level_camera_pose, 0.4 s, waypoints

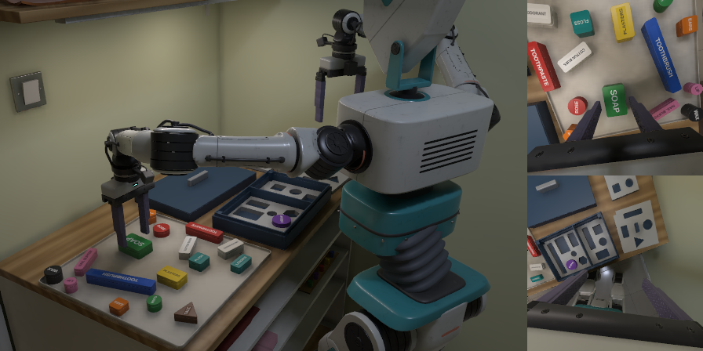R 226 429 1347, 0 100 0, 85 0 52, 128. L -320 673 1057, 0 100 0, -55 0 -83, 66. Base. Camera 1523, 1 42 91, 100 -2 0
R557607587500600500585500552128 L420668514500600500445500417066 B500500500

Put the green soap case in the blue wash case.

L420673514500600500446500416066
